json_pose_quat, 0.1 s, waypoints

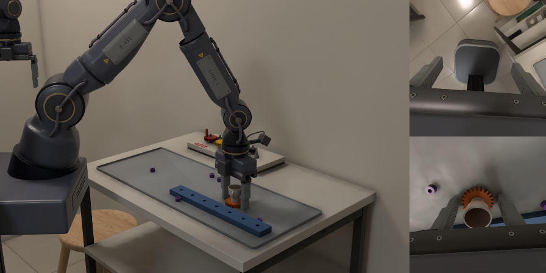R 81 -607 19, 0 0 -100, -83 -56 0, 65. L 445 27 242, 0 0 -100, 0 -100 0, 110. Base. Camera -1173 -498 615, 95 -2 -32, -3 -100 -1
{"right": {"position": [0.081, -0.607, 0.019], "rotation": [0.000, -0.883, 0.470, -0.001], "gripper": 0.065}, "left": {"position": [0.445, 0.027, 0.242], "rotation": [0.001, -1.000, 0.000, 0.001], "gripper": 0.110}, "base": [0.000, 0.000, 0.000]}

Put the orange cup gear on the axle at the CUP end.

{"right": {"position": [0.081, -0.606, 0.019], "rotation": [0.000, -0.882, 0.471, -0.002]}, "left": {"position": [0.445, 0.028, 0.242], "rotation": [0.000, -1.000, 0.000, 0.000]}, "base": [0.001, 0.000, 0.000]}
